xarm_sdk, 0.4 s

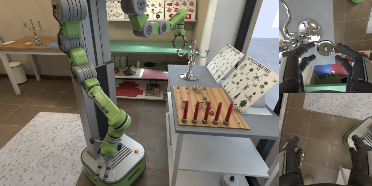R 341 -328 712, -20 -34 -92, -75 66 -8, 126, tips 18 -74 147, 18 74 147, -18 74 147, -18 -74 147. L 100 760 1008, 2 2 -100, -90 -45 -2, 54, tips 18 35 147, 18 -35 146, -18 -35 146, -18 34 146. Base. Camera 810 -601 1379, -57 66 -49, 76 65 -1
right.set_servo_cartesian([341.0, -328.0, 712.1, -175.1, -23.0, -133.0])
right.set_gripper_position(850)
right.move_thumb(18.4, -73.9, 146.7)
right.move_index(18.4, 73.8, 146.7)
right.move_middle(-18.4, 73.7, 146.7)
right.move_ring(-18.4, -73.7, 146.7)
left.set_servo_cartesian([99.6, 760.0, 1007.8, -178.7, 0.4, -63.5])
left.set_gripper_position(361)
left.move_thumb(18.5, 34.9, 146.6)
left.move_index(18.4, -34.6, 146.4)
left.move_middle(-18.4, -34.6, 146.3)
left.move_ring(-18.4, 34.4, 146.3)
base.move(0.0, 0.0, 0.0)

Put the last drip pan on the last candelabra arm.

right.set_servo_cartesian([340.9, -328.5, 711.8, -175.1, -23.0, -133.0])
right.move_thumb(18.4, -73.8, 146.7)
right.move_index(18.4, 73.6, 146.7)
right.move_middle(-18.4, 73.6, 146.7)
right.move_ring(-18.4, -73.6, 146.7)
left.set_servo_cartesian([147.4, 697.4, 1042.7, -178.8, 0.2, -63.6])
left.set_gripper_position(378)
left.move_thumb(18.5, 35.8, 146.6)
left.move_index(18.4, -35.2, 146.4)
left.move_middle(-18.4, -35.9, 146.3)
left.move_ring(-18.4, 35.8, 146.3)
base.move(0.1, -0.1, 0.0)
